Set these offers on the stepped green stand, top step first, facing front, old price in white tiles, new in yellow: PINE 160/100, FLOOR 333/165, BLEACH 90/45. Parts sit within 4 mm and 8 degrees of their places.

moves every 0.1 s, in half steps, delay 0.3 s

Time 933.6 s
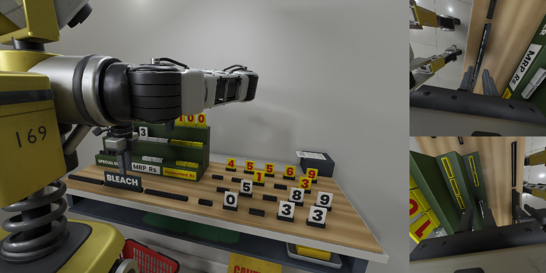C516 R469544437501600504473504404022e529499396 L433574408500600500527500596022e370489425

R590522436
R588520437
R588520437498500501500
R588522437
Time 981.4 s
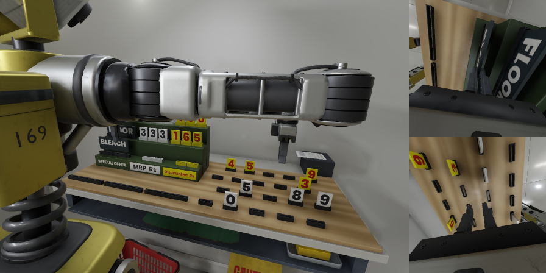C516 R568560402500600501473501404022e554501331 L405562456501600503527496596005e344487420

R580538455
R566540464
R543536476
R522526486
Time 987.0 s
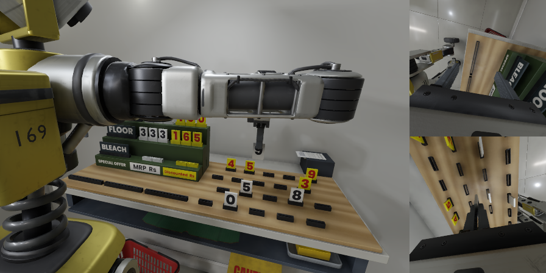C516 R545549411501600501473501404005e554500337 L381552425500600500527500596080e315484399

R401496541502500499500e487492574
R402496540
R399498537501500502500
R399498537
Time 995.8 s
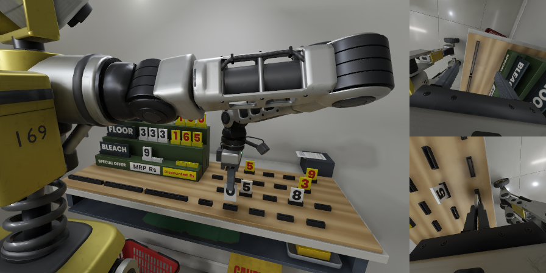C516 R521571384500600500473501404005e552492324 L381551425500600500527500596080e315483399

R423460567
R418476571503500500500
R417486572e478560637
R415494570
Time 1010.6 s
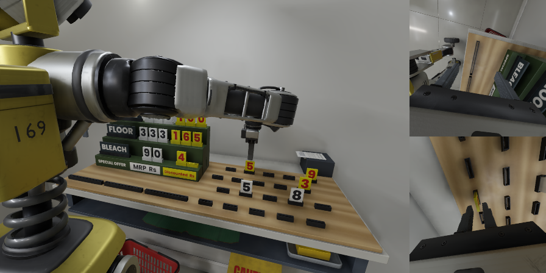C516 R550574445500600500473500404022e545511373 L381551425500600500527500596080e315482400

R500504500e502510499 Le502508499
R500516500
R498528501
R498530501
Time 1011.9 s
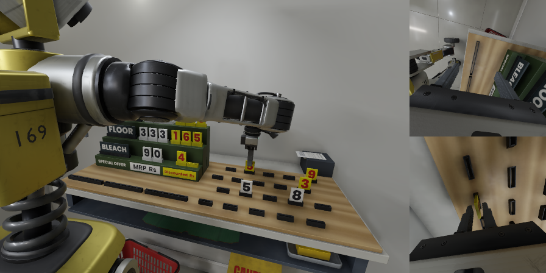C516 R550581445500600500473500404014e544515374 L381551425500600500527500596080e315483399

R500486500
R499468498
R495440494
R487418488
R467414473502500499500
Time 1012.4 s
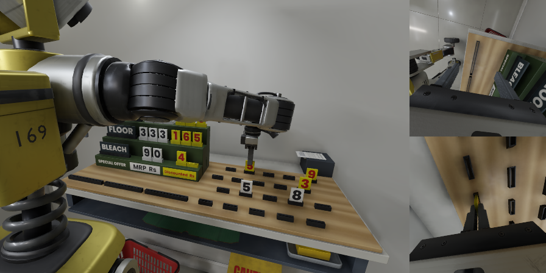C516 R550580445500600500473500404005e545515374 L381551425500600500527500596080e315483399

R446424459
R430440449
R417458447501500502500
R407476451e511486472
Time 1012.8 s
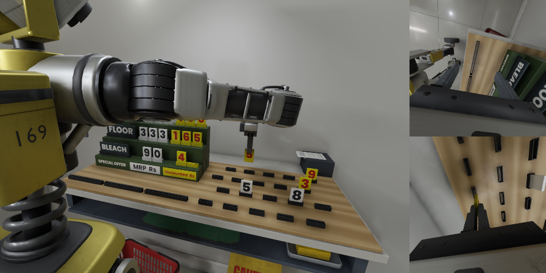C516 R546564442501600501473501404005e547510369 L381551425500600500527500596080e315483399

R401488456
R396498465
R394508475500500500500
R393516489
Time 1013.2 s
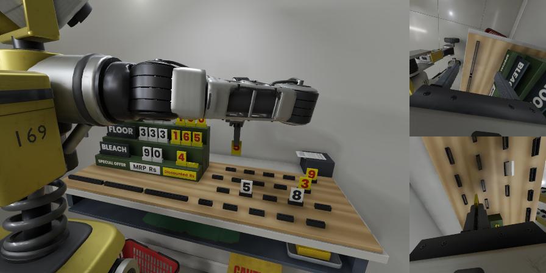C516 R530554431501600503473503404005e551506362 L381551425500600500527500596080e315483399

R396520505501500502500
R408526519501500502500
R424528528
R451524526
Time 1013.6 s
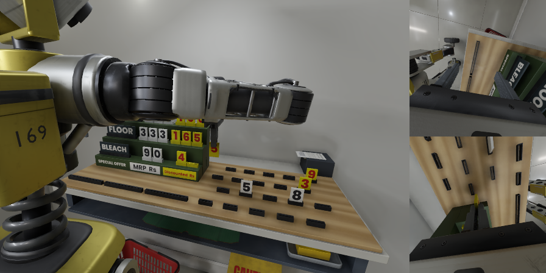C516 R507555426502600503473503404005e549508367 L381551425500600500527500596080e315483399

R475518517e486504523
R491512508
hold
R500500500
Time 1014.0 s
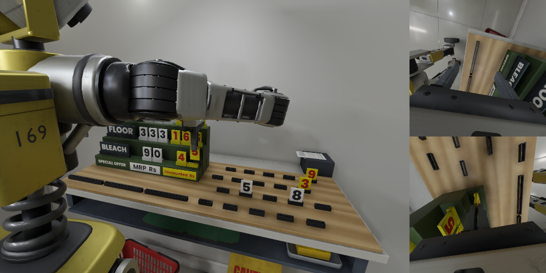C516 R491561431501600503473503404005e542512379 L381551425500600500527500596080e315483399

hold
R500500500
R500506500
R498512501
R498518501
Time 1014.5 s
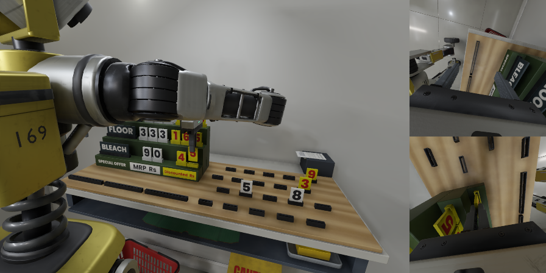C516 R490562432501600503473504404005e541512380 L381551425500600500527500596080e315483399

R500520500
R502520499
R500518500
R500512500
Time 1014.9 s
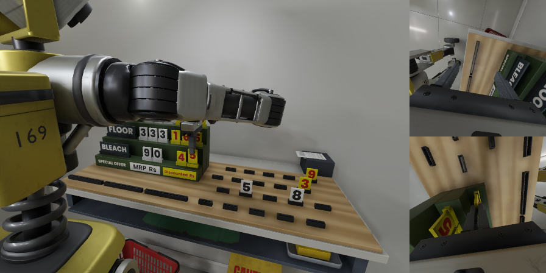C516 R490565432501600503473504404005e541513380 L381551425500600500527500596080e315483399

R500504500
hold
hold
R500500500502500499517
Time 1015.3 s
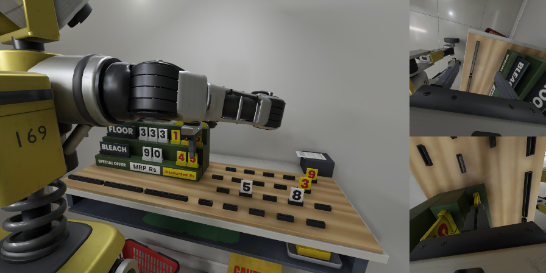C516 R490568432501600503473504404005e541515380 L381551425500600500527500596080e315483399

hold
R500500500500500500500
hold
R500492500
R500478500
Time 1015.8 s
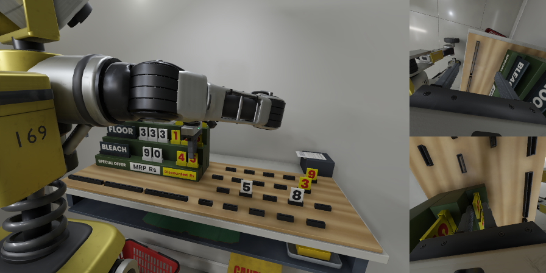C516 R490568432502600504473504404022e541515380 L381551425500600500527500596080e315483399

R508462493
R521450485
R544448468498500501500
R565452452
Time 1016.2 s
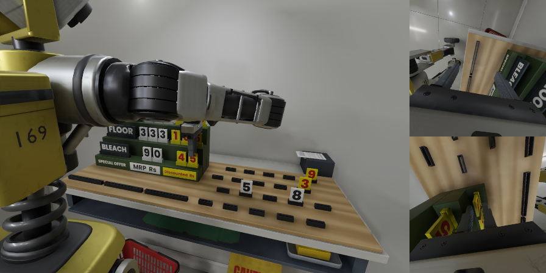C516 R490565432501600504473504404022e541514380 L381551425500600500527500596080e315483399

R578458441497500500540
R583464437497500500540
R586468437496500501540
R586472437496500501518
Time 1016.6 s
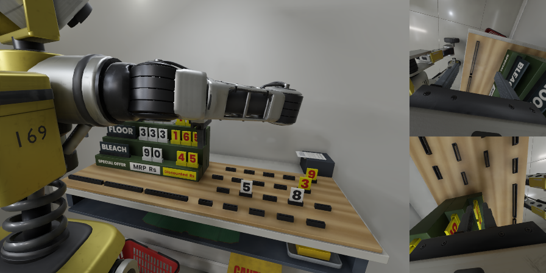C516 R501554424501600504473504404022e547509371 L381551425500600500527500596080e315483399

R581476438
R572482443
R557490456497500500500
R539502472
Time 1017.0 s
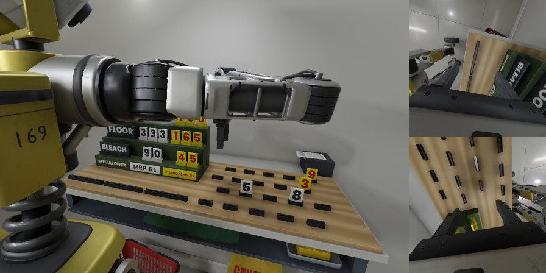C516 R519548410500600501473501404080e553504350 L381551425500600500527500596080e315483399

R521506487
R509504495
hold
R500500500
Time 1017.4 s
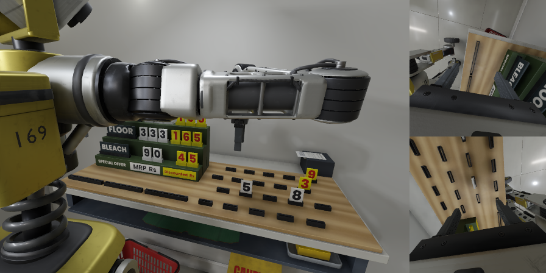C516 R530546402500600500473500404080e554500335 L381551425500600500527500596080e315483399

hold
hold
hold
hold
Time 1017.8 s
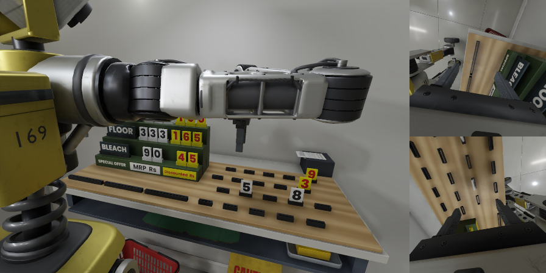C516 R530546401500600500473500404080e554499334 L381551425500600500527500596080e315483399

hold
hold
hold
hold
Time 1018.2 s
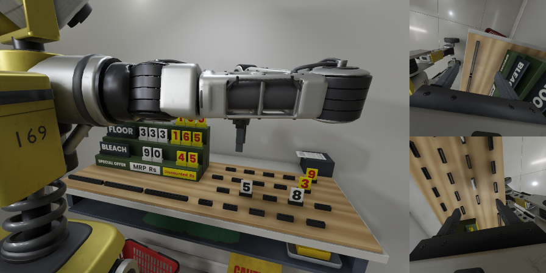C516 R530546401500600500473500404080e554499334 L381551425500600500527500596080e315483399

hold
